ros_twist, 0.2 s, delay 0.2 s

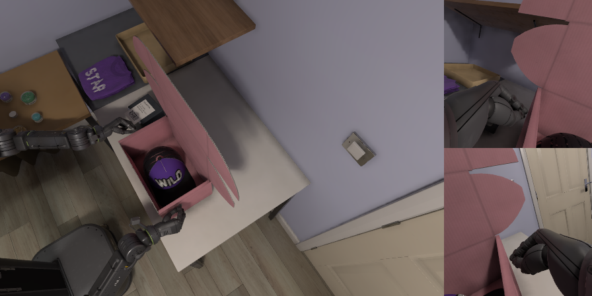R 650 -180 150, 65 59 -47, 72 -67 15, 0, tips 12 41 102, 19 43 106, 3 40 105, -11 38 102, -23 40 92. L 653 187 148, 65 -59 -47, -72 -67 -16, 0, tips 12 -38 103, 20 -39 105, 5 -41 105, -8 -35 51, -18 -34 47. Base. Camera 655 -450 1169, 22 34 -91, 84 -55 0

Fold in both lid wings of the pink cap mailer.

right_twist: {linear: {x: 0.000, y: -0.108, z: 0.107}, angular: {x: 0.00, y: 0.00, z: 0.00}}
right_gripper: {position: 0.000}
right_thumb: {thumb_x: 0.000, thumb_y: -0.006, thumb_z: -0.003}
right_index: {index_x: 0.003, index_y: 0.005, index_z: 0.001}
right_middle: {middle_x: 0.000, middle_y: 0.000, middle_z: 0.000}
right_ring: {ring_x: 0.000, ring_y: 0.000, ring_z: 0.000}
right_little: {little_x: 0.000, little_y: 0.000, little_z: 0.000}
left_twist: {linear: {x: 0.001, y: 0.107, z: 0.108}, angular: {x: 0.00, y: 0.00, z: 0.00}}
left_gripper: {position: 0.000}
left_thumb: {thumb_x: 0.000, thumb_y: 0.000, thumb_z: 0.000}
left_index: {index_x: 0.000, index_y: 0.000, index_z: 0.000}
left_middle: {middle_x: 0.000, middle_y: 0.000, middle_z: 0.000}
left_ring: {ring_x: 0.000, ring_y: 0.000, ring_z: 0.000}
left_little: {little_x: 0.000, little_y: 0.000, little_z: 0.000}
cmd_vel: {linear: {x: 0.000, y: 0.000}, angular: {z: 0.00}}
